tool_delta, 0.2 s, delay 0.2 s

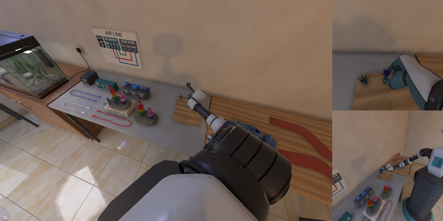R 200 659 674, -38 87 33, 65 0 76, 1, tips 15 35 125, 16 58 125, 6 44 68, -10 41 60, -22 40 55. Base. Head -40 51. Camera 705, 0 78 63, 100 0 0

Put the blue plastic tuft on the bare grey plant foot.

R493445438489496519499t501504499i501496499m500500500r500500500l500500500 B500500500
